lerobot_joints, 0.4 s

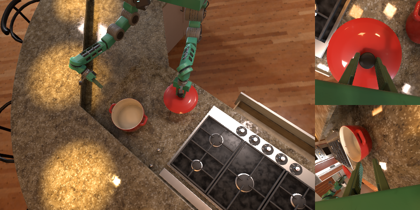R joints 16 22 51 32 90 -126 54, 620 -234 1111, 18 68 -71, -18 -69 -70, 27. L joints 13 -46 96 65 45 -118 28, 460 323 1103, 34 0 -94, -1 -100 0, 40. Torso joints 409. Base. Camera 972 585 2470, -26 -26 -93, -42 90 -13
{"right_j1.pos": 15.8, "right_j2.pos": 21.5, "right_j3.pos": 50.5, "right_j4.pos": 32.2, "right_j5.pos": 90.0, "right_j6.pos": -125.7, "right_j7.pos": 53.6, "right_grip.pos": 26, "left_j1.pos": 13.1, "left_j2.pos": -45.9, "left_j3.pos": 95.9, "left_j4.pos": 65.3, "left_j5.pos": 44.7, "left_j6.pos": -118.3, "left_j7.pos": 27.9, "left_grip.pos": 39, "t1.pos": 408.5, "forward.pos": 0.0, "left.pos": 0.0, "turn_left.pos": 0.0}

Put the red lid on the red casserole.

{"right_j1.pos": 15.9, "right_j2.pos": 21.3, "right_j3.pos": 50.7, "right_j4.pos": 32.3, "right_j5.pos": 90.1, "right_j6.pos": -125.7, "right_j7.pos": 53.5, "right_grip.pos": 26, "left_j1.pos": 13.0, "left_j2.pos": -46.3, "left_j3.pos": 96.2, "left_j4.pos": 65.7, "left_j5.pos": 44.8, "left_j6.pos": -118.6, "left_j7.pos": 28.1, "left_grip.pos": 1, "t1.pos": 408.9, "forward.pos": 27.5, "left.pos": 27.6, "turn_left.pos": 1.6}
